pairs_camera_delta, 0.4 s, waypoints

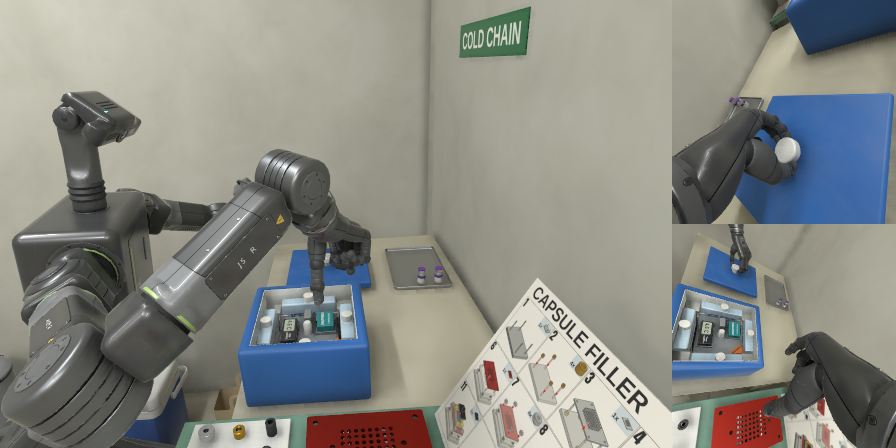R 0 92 663, 6 93 36, 51 -34 79, 59, tips 15 -3 124, 15 97 125, 6 44 75, -10 40 66, -21 39 60. L -26 103 1298, 6 93 37, -72 -22 66, 33, tips 15 -23 124, 24 -71 125, 6 -71 125, -10 -40 62, -21 -40 56. Base. Camera 628, -6 -93 -36

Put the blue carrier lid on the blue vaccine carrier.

R: position x=-1 y=+0 z=+0 thumb thumb_x=+0 thumb_y=+0 thumb_z=+0 index index_x=+0 index_y=+0 index_z=+0 middle middle_x=+0 middle_y=+0 middle_z=+0 ring ring_x=+0 ring_y=+0 ring_z=+0 little little_x=+0 little_y=+0 little_z=+0 | L: position x=-8 y=-61 z=-60 rotation rx=+0.0 ry=+0.1 rz=-0.1 grip=-15 thumb thumb_x=+2 thumb_y=-22 thumb_z=-6 index index_x=-2 index_y=+12 index_z=-3 middle middle_x=+0 middle_y=+11 middle_z=-4 ring ring_x=+0 ring_y=-1 ring_z=-4 little little_x=+0 little_y=-1 little_z=-2 | base forward=+0 left=+0 turn_left=+0.0
